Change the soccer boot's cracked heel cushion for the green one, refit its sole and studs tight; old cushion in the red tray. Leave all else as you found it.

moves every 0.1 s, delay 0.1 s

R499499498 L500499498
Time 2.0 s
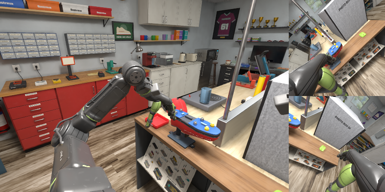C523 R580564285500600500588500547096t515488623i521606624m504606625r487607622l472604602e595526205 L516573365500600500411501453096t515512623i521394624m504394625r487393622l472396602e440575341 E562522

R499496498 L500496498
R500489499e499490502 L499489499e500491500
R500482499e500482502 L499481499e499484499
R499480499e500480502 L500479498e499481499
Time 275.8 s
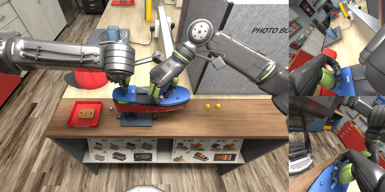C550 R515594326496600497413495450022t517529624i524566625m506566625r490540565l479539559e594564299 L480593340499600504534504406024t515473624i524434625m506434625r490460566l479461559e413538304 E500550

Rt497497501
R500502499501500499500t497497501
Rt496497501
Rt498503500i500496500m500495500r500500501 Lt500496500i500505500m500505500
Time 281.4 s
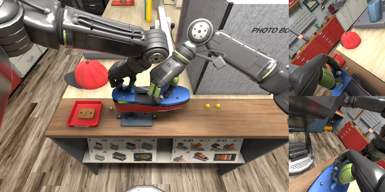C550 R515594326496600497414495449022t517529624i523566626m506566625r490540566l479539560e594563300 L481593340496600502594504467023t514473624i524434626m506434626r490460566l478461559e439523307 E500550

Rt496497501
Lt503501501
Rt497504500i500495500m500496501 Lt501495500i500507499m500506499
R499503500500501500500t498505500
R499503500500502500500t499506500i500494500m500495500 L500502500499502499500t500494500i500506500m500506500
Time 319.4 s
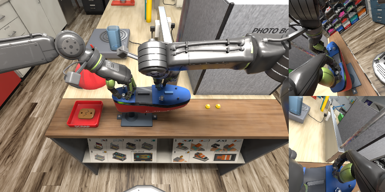C550 R515594340502600503549496587010t514535624i524560626m505560625r490543556l478542550e578541308 L481593329504600501401504490011t516467624i524441626m506440625r490458556l478458551e391542290 E500550

Lt499489497i499507497m500507497r499499499
Lt499490497
Lt499488496m499508497
Lt499486495i498508497m499509496
R501500499 Lt500484495i498509497m499510496
Lt499489497i499507498m500508497
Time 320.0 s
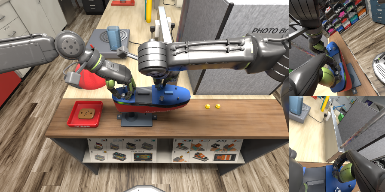C550 R515594340502600503549496587010t514535624i524560626m505560625r490543556l478542550e577541308 L481593329504600500401504490012t516467624i524441626m506439625r490457555l478458551e391542290 E500550

Lt499488496i499508497
Lt499487496i498509497m500509496
Lt500485495m500510496
Rt503510497i499493498m500496499 Lt500491497i499506498m500506497
Rt500502500i500499500m500499500e500494499 L500499500500499500500t500498500i500501500m500501500
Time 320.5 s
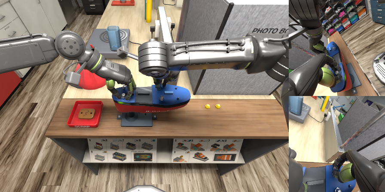C550 R515594340502600503549496587010t515535624i524560626m505560625r490543556l478542550e578541308 L481593329504600501401504490011t515467624i524441626m506439626r490457555l478458551e391542290 E500550

R501500499500497500500t500498500i500502500m500502500 L500499500500497500500t500502500i500498500m500498500
R501499499500491500500t500496500i499504500m500504500 L500498499500492500500t500504500i500496500m500496500
R501498499500484500500t500493500i499507500m500507500r500499501l500499501 L501497499500484500500t500506500i500494500m500495500r500501501l500501501
R501497499500476500500t500493500i499506499m500507500r500499502l501497503 L501497499500475500500t500504500i500494499m500496499r500501502l500500503e495482492
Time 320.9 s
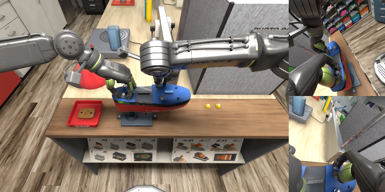C550 R515594340501600503544496590015t515533625i524563626m505562625r490543556l478542550e579538307 L480593329504600501401504484016t516469624i524438626m506436626r490457555l478458551e391541289 E500550

R501497499500469500500t500494499i500502499m501502500r500498506l500499504 L501497498500469500500i499497500m500498500r500501505l500501504
R502497498501467500500t500499499r500499504l501498504e530500486 L501497497500466501500r500501504l501503504
R502497498501466500500t500501500r500499506l501499506 L501498497499465501500r500501506l501502505e504494502
R502498499500464500500r500499505l501499504 L501498498500463501500i500501500r500501505
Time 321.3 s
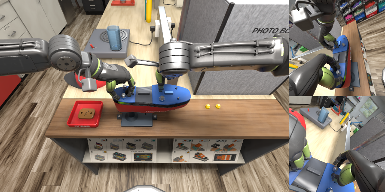C550 R515594340500600504503496600026t515526624i524567625m506567625r490541561l478540554e591539302 L480592329503600502417503445024t516472624i524433626m506433626r490459560l478460555e390534286 E500550

R501499500500464501500r500498503 L501499500500462500500r500501505
R501500501500464501500r500500502l500500501 L502498500501462500500r500500502l501500502
R501500500500463500500r500500501l500500501 L501500499500462500500r500500501
R501500500500462500500e512503491 L501500499500461501500
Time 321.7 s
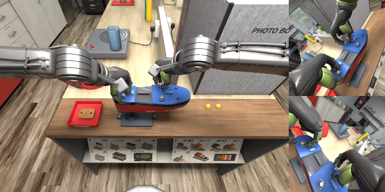C550 R515593340498600503451496587024t515527624i524567625m506566625r490540565l479539559e602541296 L480592329501600503458503409024t515473624i524434626m506433626r490460566l478461559e395533291 E500550

R501500500500463500500 L501500499500461501500
R501500500500463500500 L501500499500461501500
R500500500500462500500e495524506 L500501499500461501500e541495520
R499501500500459500500e487538511 L500501499500459501500e543494517
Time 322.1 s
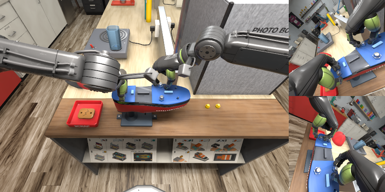C550 R515594341497600501413497548024t515527624i524567625m506566625r490540566l479539559e605543293 L481592329500600504515504401024t515473624i524434626m506433626r490460566l479461560e409530300 E500550

R499501499500454500500e476543517 L501501499500454501500e549482512
R499501499500456500500 L501501499500456501500e548473505
R500501499500473500500 L500499500500472500500t500499500e531476499
R500501499501490500500 L499498500500489500500
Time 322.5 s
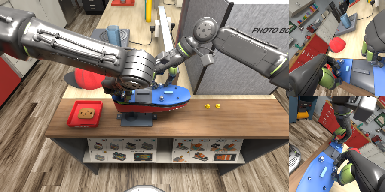C550 R515594341496600499401496487024t515528624i524567625m506566625r490540566l479539559e596558299 L481593328497600503571504429026t513474624i524434626m506433626r490460566l479461560e428523305 E500550

Lt504497500
R499501499 Lt505496500
R499501499500500499500t499498500 L500500501500500499500
Lt506495500
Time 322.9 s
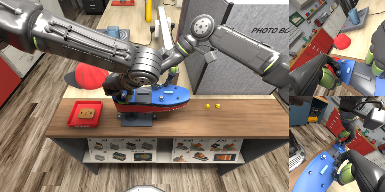C550 R515594341496600499402496478024t515528624i524567625m506566625r490540566l479539559e594558301 L481593328496600502577504436027t512475625i524434626m506433626r490460566l479461560e431520305 E500550

Lt506495499
Rt500504500i500496500m500496500 Lt504496500i500506500m500506500
R500501500501501500500 L500499501500501500500
R500500500501502500500i500496500m500496500 Lt503497500i500507500m500506500
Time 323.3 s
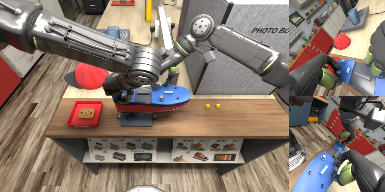C550 R515594341496600498403496478023t515527624i524566625m506566625r490540566l479539559e594558301 L481593329497600502577504436025t512475625i524435626m506434626r490460566l479461560e431521305 E500550

Rt500504500i500496500m500495500 L500499502501502499500i500502499m500506499
R499501500500502499500t500504500i500496500 L500500501501502499500i500501499m500506499
R499500500500503500500t500504500i500501500m500501500 L500500500500503499500t504491499i499504499m500502499
R500501499500505500500t500501500i500499500m500499500 L500499500500504500500t504485497i499506499m500504498r500500498l500500498
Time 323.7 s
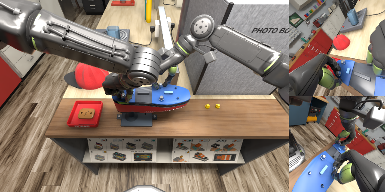C550 R515594341496600499402496480015t515531624i524561626m506561626r490540566l479539559e595558301 L481593329497600503576504435021t511476625i524439625m506441626r490460566l479461560e431520304 E500550

R501501499501508500500t500507498i499496499m500496499r500500499l500500499 L501499500500508500500t505479494i499509497m499506496r500500497l500500497e496495497
R500501499501515499500t501513496i499492498m499492497r500500497l501500497 L500500500500515499500t505477494i499510497m499508496r500500497l501500497
R500501499500529499500t502517494i498491497m499491496 L500499500500528499500r500500497l501499497
R500500499500540500500i498491497r500500497l501501497 L500499500500540499500t507482495i498510497r500500497
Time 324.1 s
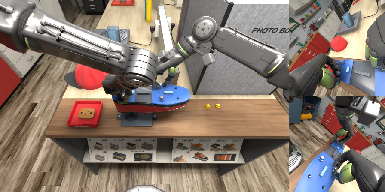C550 R515594341496600499401496489013t514533624i524561626m507561626r490540565l478539559e597558299 L481593329496600503569504428015t510472624i524441625m506442625r490460564l479461557e428519303 E500550

R500500499501543500500t503516495i498490497m500492497r500500497l501501497 L500499500500545498500i497511496l500500498e456502485
R500500498501543500500e511492492 L500499499500545498500i497511496m500506498r500500497l500500498
R500500498501542501500r500500497l500500498 L500499499500543499500t505487496l500500498
R500500498500542501500e495501504 L500499498500544499500t505490498i498510497m500503499r500499497l500499498e457511478
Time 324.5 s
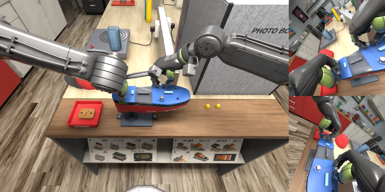C550 R515594341498600502414497551011t514534624i524560625m506559625r490540561l479540554e605554294 L480593330500600504511504401009t511467624i524442626m506444624r490460560l479460554e411520297 E500550

R499500498500544500500t504516495r500501497l500500498 L500500498500545499500t504489497l500499498
R499500499500543500500 L500500498500544499500t504487496i498512496m500504498e472503479
R499500499501537500500 L500500497500538499500t503485495i498513495m500505498r500499499l500499499
R500500498501532500500r499501499l500501499 L500500497500532499500i498514495l500499499
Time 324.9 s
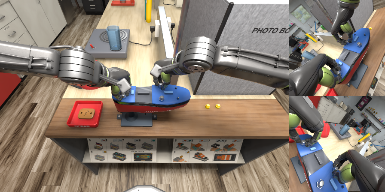C550 R515594341498600503461497592011t514533624i524560625m506559625r490541558l479540552e600554297 L480593330502600503448504415010t512467624i524441626m506444624r490459557l478459552e396523288 E500550

R500500499500530499500 L500500498499529500500t503486496r500499499
R499500499500529499500 L500499498499529500500m500506497r500499499e493516501
R499500499500530499500r500501499l500501499 L500499498500531499500e491534505
R499500499500531499500e470490513 L500499498500532499500e493544508
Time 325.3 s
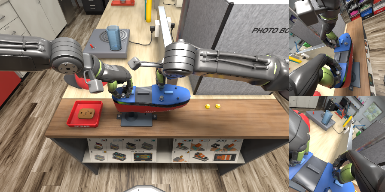C550 R515594341499600504506496600011t514533624i524560625m506559625r490542557l478541551e590554303 L480593330503600503416504447008t511467624i525441626m506445624r490458556l478458551e392526286 E500550

R499500499500531499500e470478512 L499499498499532500500e500543511
R500500499500525500500t507517495r500501499e475478508 L499499498499525500500m500504499r499499500
R500500499500513500500 L499499497499513500500e504516506
hold
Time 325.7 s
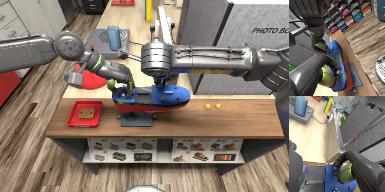C550 R515594341501600504544496590011t513533624i524560625m506559625r490542556l478542551e579547308 L481593330504600501401504484008t511466624i525441626m506445624r490458556l478458551e391542289 E500550

Li496515494m500504498
hold
Rt502509498i499496499m500496499 Lt502494498i498508497m500502499
R500500499500498499500t499500500i500499500m500500501e499496500 L499499497499499500500t500499500i501500500m500500501
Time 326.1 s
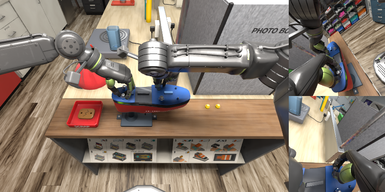C550 R515594341501600504550496587011t514533624i524560625m506559625r490543556l478542551e578547308 L480593330504600501401504490008t511466624i525441626m506445625r490457556l478458551e391544290 E500550

R500500499500495499500t500498500i500502500m500502500e504488498 L499499497499495501500t500502500i500498500m500498500
R500499499500490500500t500496500i500504500m500504500 L499498497499490501500t500504500i500496500m500496500
R500498498499482500500t501495500i500506500m500507499r500499502l500499501 L500497497499483501500t501508500i499492499m500490499r500501502l500501501e496486494
R501497498499473500500t501494500m500507499r500497503l501498505 L500496498499473501500t503505501m500490500r500500504l501503503
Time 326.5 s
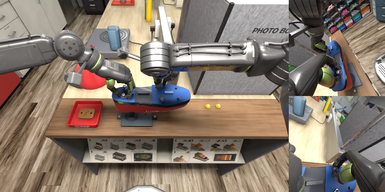C550 R515594341501600504543496590016t514531624i524562626m506561626r490543556l478542551e580543307 L480593330504600501402504483013t511468624i526438626m506442625r490457556l478458551e390542289 E500550

R502497498500468500500t501498500r500498506l500499504 L501497498499468500500i498496499m500491500r500501504l500501504
R502497498500467500500m500501500r500499504l501498504 L501498497500466500500i499500499m500497500l501501503
R501498499500465500500t500501500l500499504 L501499497500464501500t501499500i499502500m500501500r501503504l500499504e505494503
R501499499500463500500r500500502l501499504 L501499499500462501500r500502504l501501504
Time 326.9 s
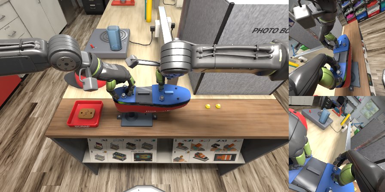C550 R515593340500600504506496600026t515526624i524566626m506568625r490540560l478540555e591544302 L480592330503600502415504448026t514473625i524432625m506432625r490458560l478460554e389534286 E500550

R502499500500463500500m500499500r500500502l500501503 L501499500500461500500t501500500r500501505l501501504
R502499500500462501500r500500502l501500502 L502498500500460500500r500500502
R501500500500460501500r500500502 L502499499500459501500r500500502
R501501500500460500500r500500502 L501501499500458501500
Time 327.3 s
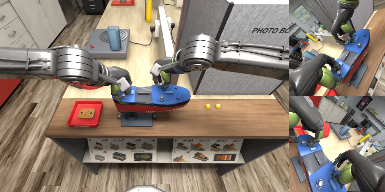C550 R515593341498600503447497585024t515527624i524566626m506567625r490540563l479539559e603546296 L480592329502600503462504407024t515473625i524434625m506434625r490460565l479461559e395533291 E500550

R501500500500461500500r500500502 L501501500500459501500e540493524
R500500500501461501500 L500501500500460501500
R499500500501460501500e490518508 L500501499500459501500e543495519
R499501499500456500500e479527514 L501501498500455501500e548484514
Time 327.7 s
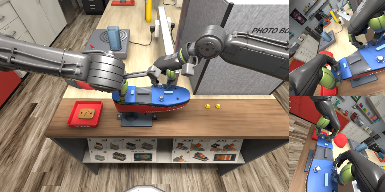C550 R515594341497600501409496541024t515527624i524566626m506566625r490540566l479539560e605549294 L481593329499600504522504403024t515473625i524434625m506434625r490460566l479461559e411531301 E500550

R500501499500452499500 L501501499500452501500e554467506
R500501498500465500500 L500500499500465501500e541469499
R499500499500484500500 L499499499500483500500e520482497
hold
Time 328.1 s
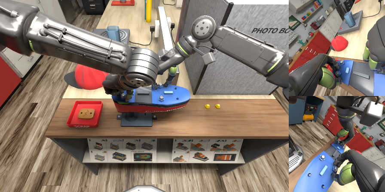C550 R515594341496600499401496486024t516528624i524566626m506566625r490540566l479539560e595557300 L481593329497600503572504430024t514473624i524434625m506434625r490460566l479461559e430521304 E500550

R499501499501499499500 L499500500t501500500
Rt499499500
hold
Rt499503500i500495500m500497500 Lt500496500i500504500m500503500
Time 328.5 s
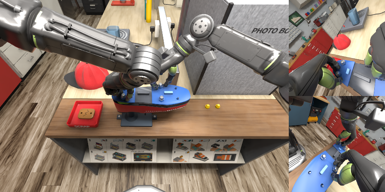C550 R515594341496600499403496478024t515528624i524566626m506566625r490540566l479539560e594557301 L481593329497600502577504436024t515473624i524434625m506434625r490460566l479461559e432519304 E500550

R499500500500501500500t499504500i500494499m500495500 Lt500495500i500505500m500504500
R499500499t500504500i500493499 L499500498500501500500t500495500i500505500m500504500
R499500499500502500500t500504500i500498500m500495500 Lt500495500i500505500m500504500
Rt500504500m500495500 L498500498500502500500t500499500i500505500m500504500
